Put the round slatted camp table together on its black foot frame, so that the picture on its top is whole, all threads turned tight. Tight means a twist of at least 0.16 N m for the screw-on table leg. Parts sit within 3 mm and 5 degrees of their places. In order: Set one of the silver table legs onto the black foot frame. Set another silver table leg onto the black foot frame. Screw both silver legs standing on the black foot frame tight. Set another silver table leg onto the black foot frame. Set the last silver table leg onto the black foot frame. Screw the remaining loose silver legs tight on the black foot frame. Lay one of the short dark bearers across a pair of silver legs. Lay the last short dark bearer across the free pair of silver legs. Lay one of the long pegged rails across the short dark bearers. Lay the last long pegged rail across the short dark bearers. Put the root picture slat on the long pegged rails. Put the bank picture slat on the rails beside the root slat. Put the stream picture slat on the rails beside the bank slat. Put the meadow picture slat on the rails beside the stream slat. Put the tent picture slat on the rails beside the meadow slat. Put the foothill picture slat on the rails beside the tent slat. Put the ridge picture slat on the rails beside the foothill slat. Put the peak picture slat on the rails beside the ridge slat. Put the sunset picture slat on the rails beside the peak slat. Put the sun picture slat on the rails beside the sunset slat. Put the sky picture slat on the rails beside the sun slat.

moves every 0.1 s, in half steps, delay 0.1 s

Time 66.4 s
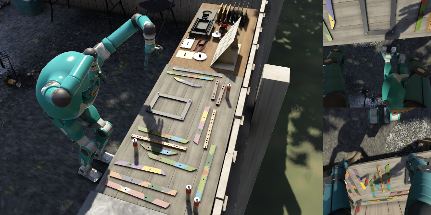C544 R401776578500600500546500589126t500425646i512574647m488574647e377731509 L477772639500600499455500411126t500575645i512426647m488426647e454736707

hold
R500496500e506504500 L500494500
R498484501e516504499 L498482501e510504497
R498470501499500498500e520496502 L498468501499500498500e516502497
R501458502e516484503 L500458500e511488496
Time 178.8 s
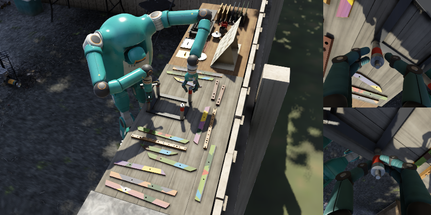C544 R468828613497600499528500404013t500484645i512513646m488515646e408772573 L541827634498600496402497481031t500525646i512477647m488476647e562722691

L500500500500504500500t500489500i500512500m500511500
L500500500500504500500t500488500m500512500
L500500500500504500500t500495499i500504499m500504499
L500500500498506499500t500487493i500509495m500508496
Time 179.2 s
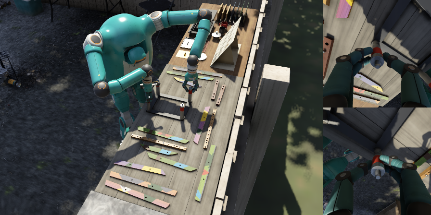C544 R468828613497600499528500404013t500484645i512513646m488515646e408772573 L541826634497600496402497483018t500518646i512484648m488484647e562722691

L500500500498512499500t500475486i500519490m500516492e498494496
L502500501498540499500t500470483i500523489m500521490
L502498501499570497500t500471483i500523489
L502498501498584496500t500470483i500524489m500522490
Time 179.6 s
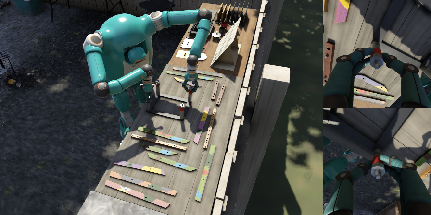C544 R468828613497600499528500404013t500483645i512513646m488515646e408772573 L541827634497600496400497499014t500516645i512485646m488485645e562722691

L503498499498584496500e499498502
L503498499498572499500
L503498499498558499500
L503498499499554497500
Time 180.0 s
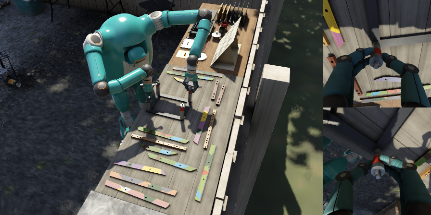C544 R468828613497600499528500404013t500483645i512513646m488515646e408772573 L541827634497600496416500554013t500516644i512486646m488486645e562722691

L501498498499550497500
L499498497498532499500
Li500525488m500519491
hold
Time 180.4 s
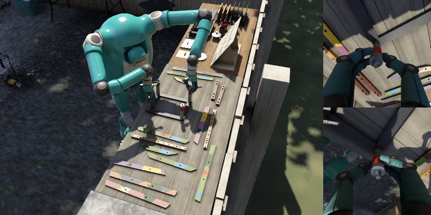C544 R468828613497600499528500404013t500484645i512513646m488515646e408772573 L541827635498600496437502578013t500516644i512484646m488488645e563723692

hold
Rt500517492i500490496m500487495 Lt500484493i500514495m500509496
R499498497500498500500t500501500i500499500m500499500 L498498496499500502500t500501500i500501500m500501500
Rt500499500i500501500m500501500 L498498496499498502500t500502500i500499500m500498500
R501498498500498500500t500498500i500503500m500503500 L498498496500498500500t500502500i500498500m500497500
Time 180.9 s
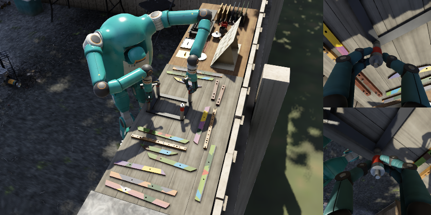C544 R468828613497600499529500404016t500481645i512514646m488515647e408772573 L541827635498600496437502578016t500518645i512483647m488487645e563723692

R500500500t500498500i500503500m500504500 Lt500502500i500496500m500496500
Rt500493499i500510500m500509500 Lt500507500i500491500m500490500
Rt500489499i500511500m500510500 Lt500511500i500490500m500486500
Rt500492500i500509500 Lt500508500i500493500m500489501
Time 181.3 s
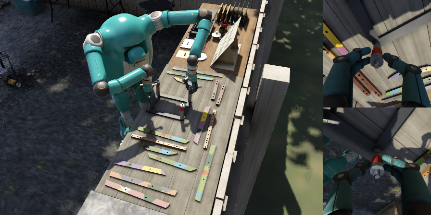C544 R468828612497600499530500405028t500476645i512521646m488522647e408772573 L541827634498600496437502578028t500523645i512477647m488480645e563723692

Rt500497500 Lm500495501
Rm500502500
Ri500501500
Lt500500501
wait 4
L500474500t500497499i500502500m500502500
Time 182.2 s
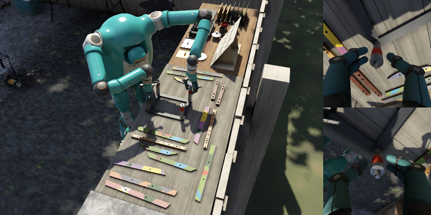C544 R468828613497600499530500405040t500471645i512527646m488528647e408772573 L541827634498600496437502578040t500529646i512472647m488472646e563723692

L500446500t500493498i500505499m500504499e498466518
L502418501t500497500i500502500m500501500e495452528
L507408505500498500500t500501500i500499500e494454540
L540430520500488500500t500503501
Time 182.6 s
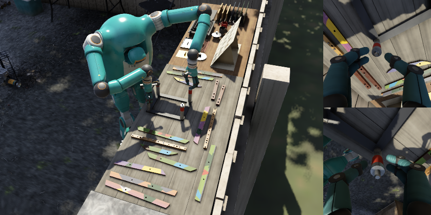C544 R468828613497600499530500405040t500471645i512527646m488528647e408772573 L541813635498600496437502577033t500525645i512475646m488474646e562717696

L572472540503476499500i500499500
L585522549504470501500
L585552546503468499500
L580570543501468498500e509528518
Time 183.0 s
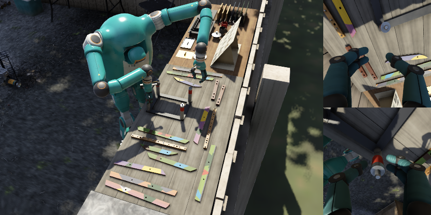C544 R468828613497600499530500405040t500471645i512527646m488528647e408772573 L556810643498600497424501565037t500527646i512474646m488474646e563715708

L578574542502470497500e508526510
L577574543502470497500e508534506
L577572540501470498500e508536503
L572572540503472499500e508538496
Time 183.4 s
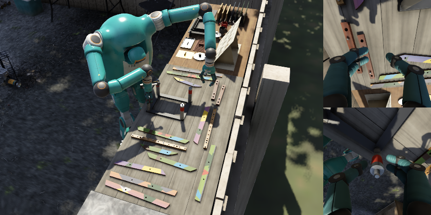C544 R468828612497600499530500405040t500471645i512527646m488528647e408772573 L574827653500600499410501545037t500528646i512474646m488474646e565721712

L563566536501476498500e507538493
L545554523
L527540514500496500500
L513522506
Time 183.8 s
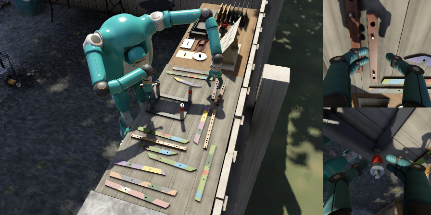C544 R468828613497600499530500405040t500471645i512527646m488528647e408772573 L586840660500600500405500532037t500528646i512474646m488474646e567730710

hold
hold
R500500500
L499502502t500498500i500502500m500502500
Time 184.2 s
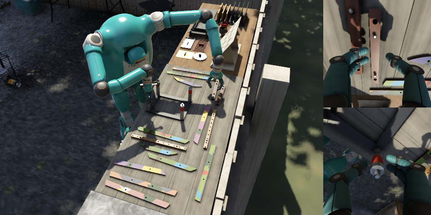C544 R468828613497600499530500405040t500471645i512527646m488528647e408772573 L587842660500600500405500531037t500528646i512474646m488474646e567732710

L503510507500498500500t500494498i500504499m500504499
L508520513500496500500t500498500i500502500m500502500
L508528513500494500500t500494498i500504499m500504499
L506530509t500501501i500499501m500499501
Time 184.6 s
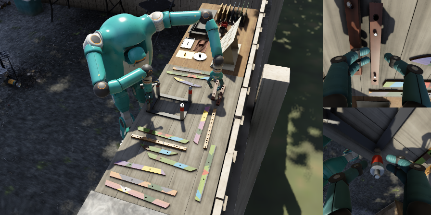C544 R468828613497600499530500405040t500471645i512527646m488528647e408772573 L588845662500600500404500529031t500524645i512476646m488477646e567733710

L502528504i500499501m500499501
L502520501
L499512502
hold
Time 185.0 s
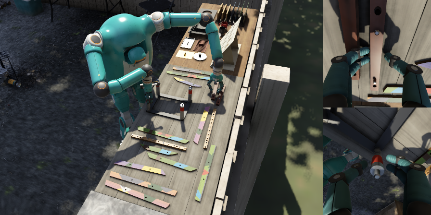C544 R468828613497600499530500405040t500471645i512527646m488528647e408772573 L588850663500600500404500528032t500524646i512476647m488476647e567737708

L500500500
hold
Lt500496500i500505500m500505500
L500502500t500495500i500506500m500506500
Lt500495500m500506500
Lt500495500i500506500m500506500
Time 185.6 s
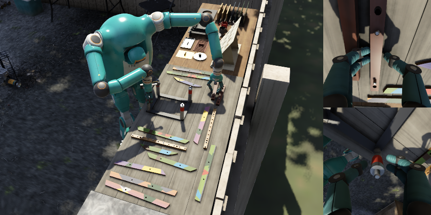C544 R468828613497600499530500405040t500471645i512527646m488528647e408772573 L588851663500600500404500528026t500522646i512479647m488479647e567737708

Lt500497500i500506500m500506500
L500500500500498500500t500493498i500505498m500506498
Lt500480491i500514494m500514494
Lt500469483i500522489m500523489
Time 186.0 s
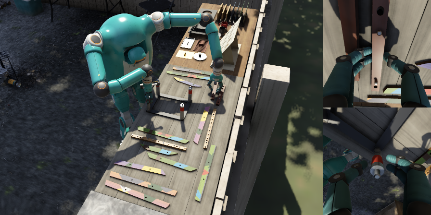C544 R468828613497600499530500405040t500471645i512527646m488528647e408772573 L588851663500600500404500528021t500520646i512482647m488482647e567737708

R500496500t500503500i500497500m500497500 L500496500t500468481i500524488m500525488
R500474500 L498474499t500468482i500525488m500526488
R498448499t500514496i500489497m500489497 L496446499
R497422493t500502500i500498500m500498500 L482420495i500526488
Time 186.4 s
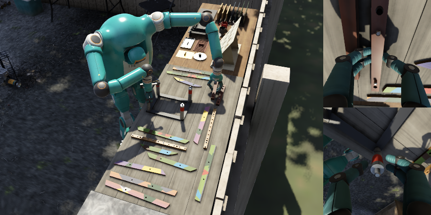C544 R468825613497600499530500405036t500473645i512526646m488526646e408771572 L588849663500600500404500527017t500517645i512483646m488483647e567736709

R492408483t500511497i500491498m500491498e500422476 L464406490e492438529
R478420451t500495502i500504501m500504501e467416470 L446402483500502500500
R465442420501500498500i500504501m500504501e430440474 L434408479
R460460402 L427410479
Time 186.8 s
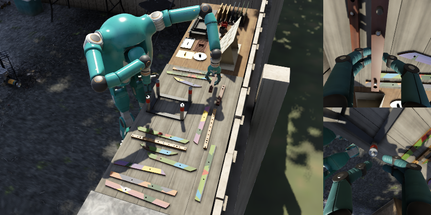C544 R466808607497600499530500405021t500481643i512519645m488519645e406757568 L581829661501600499404501528017t500517645i512483646m488483647e565723716

R458470398501500498500 L425410478502502501500
R460476402502500497500 L420420475
R465480410501500496500 L412436473502502501500
R470486431 L401464471
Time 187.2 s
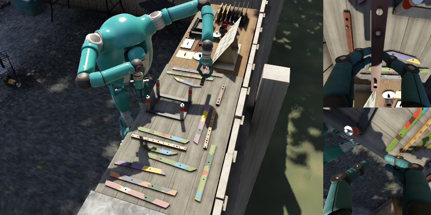C544 R457800586499600500530500405032t500475645i512524646m488524646e387749565 L564810655501600499404501529017t500517645i512483646m488483647e563715720

R480488452 L393490468500502500500e495480443
R491494474 L388500465
L387500464500502500500
R500502500 L387502466
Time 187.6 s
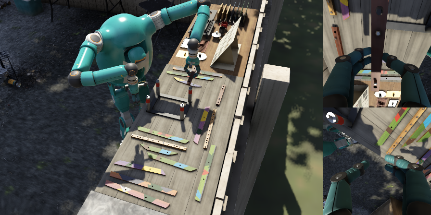C544 R452798574500600500530500405032t500475645i512524646m488524646e379747565 L541805648501600499405501531017t500517645i512483646m488483647e562711710

L387502466501502503500e478486405
L387500466e466486397
L387500466500502500500e460494395
L387500466e450496396
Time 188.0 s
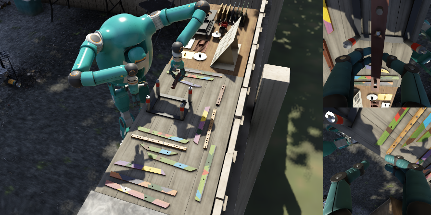C544 R452798574500600500530500405032t500475645i512524646m488524646e379747565 L516806640501600500405501532017t500517645i512483646m488483647e557708688

L388500465499502502500e441498399
L394504466499502502500e437500408
L406510472
L436520480499502502500
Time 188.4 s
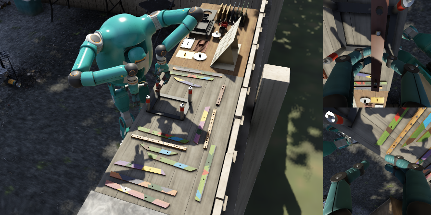C544 R452798574500600500530500405032t500475645i512524646m488524646e379747565 L491806633501600500406501534017t500517645i512483646m488483647e544708665

L464532492
L488522497
hold
hold
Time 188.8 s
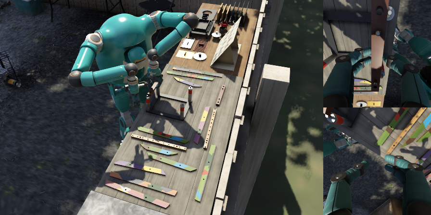C544 R452798574500600500530500405032t500475645i512524646m488524646e379747565 L481811630500600500406501534017t500517645i512483646m488483647e537712656

hold
L491502503501500498500
L479506505499500497500
L477508506499500497500
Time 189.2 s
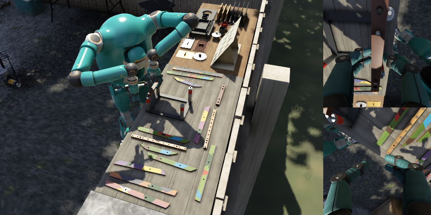C544 R452798574500600500530500405032t500475645i512524646m488524646e379747565 L481811630501600500406501534017t500517645i512483646m488483647e537712655

L479506505
L488504504501500498500
hold
hold
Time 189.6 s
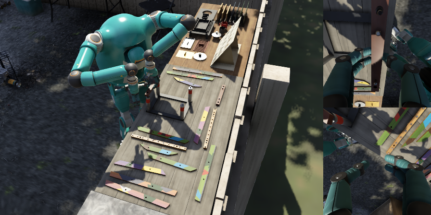C544 R452798574500600500530500405032t500475645i512524646m488524646e379747565 L476813631502600500406502535017t500517645i512483646m488483647e533712652

L500498500
L500500500
L500504500t500470484m500527487
L499508497499500502500
L499510497
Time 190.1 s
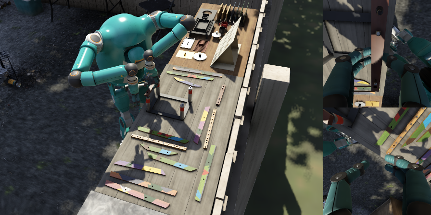C544 R452798574500600500530500405032t500475645i512524646m488524646e379747565 L476813631502600500406502534017t500517645i512483646m488483647e533713651

L500510500
L500508500
L500508500
L500510500
